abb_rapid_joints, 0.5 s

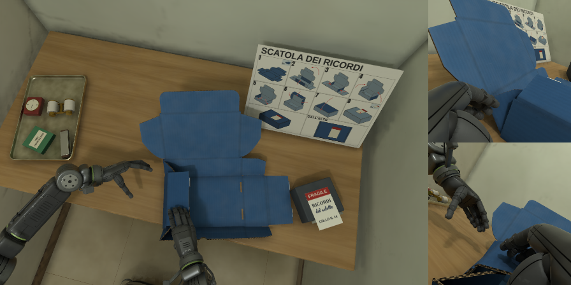R joints 17 40 -36 117 30 -33 26, 513 -82 859, 35 43 -83, 77 37 52, 81, tips 13 -11 103, 18 89 104, 3 90 105, -11 91 102, -24 88 86. L joints 44 27 -40 71 91 -49 7, 612 65 862, -20 -76 -62, -95 30 -6, 81, tips 13 10 103, 18 -89 104, 3 -90 106, -11 -90 103, -24 -88 86. Torso joints 682. Base. Camera 495 -219 1769, 32 10 -94, 27 -96 -1
T_ROB_R: MoveAbsJ [16.9,40.2,-36.4,116.6,29.8,-33.3,26.3], vmax, fine, tool0;
T_ROB_R: g_MoveTo 80.6;
T_ROB_R: Set_thumb [12.7,-10.5,102.9];
T_ROB_R: Set_index [17.7,89.4,104.1];
T_ROB_R: Set_middle [3.0,90.1,105.1];
T_ROB_R: Set_ring [-10.9,90.7,102.2];
T_ROB_R: Set_little [-23.8,88.1,85.6];
T_ROB_L: MoveAbsJ [43.6,27.1,-40.5,71.3,90.9,-49.4,7.0], vmax, fine, tool0;
T_ROB_L: g_MoveTo 80.6;
T_ROB_L: Set_thumb [13.0,10.2,103.3];
T_ROB_L: Set_index [17.7,-89.1,103.9];
T_ROB_L: Set_middle [3.0,-89.5,105.6];
T_ROB_L: Set_ring [-10.7,-90.5,102.5];
T_ROB_L: Set_little [-24.1,-87.9,85.8];
Set_torso [681.9];
Set_base [0.0,0.0,0.0];

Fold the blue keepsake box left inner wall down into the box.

T_ROB_R: MoveAbsJ [17.1,40.2,-36.6,116.4,30.1,-33.6,26.3], vmax, fine, tool0;
T_ROB_R: Set_thumb [12.4,-11.0,103.1];
T_ROB_R: Set_index [17.2,88.8,104.1];
T_ROB_R: Set_ring [-11.8,87.1,103.1];
T_ROB_R: Set_little [-23.2,88.1,85.8];
T_ROB_L: MoveAbsJ [46.8,25.1,-41.8,62.9,91.5,-51.8,25.8], vmax, fine, tool0;
T_ROB_L: Set_thumb [13.1,10.2,103.3];
T_ROB_L: Set_index [17.8,-89.1,103.8];
T_ROB_L: Set_middle [2.9,-89.1,104.9];
T_ROB_L: Set_little [-24.1,-88.0,85.9];
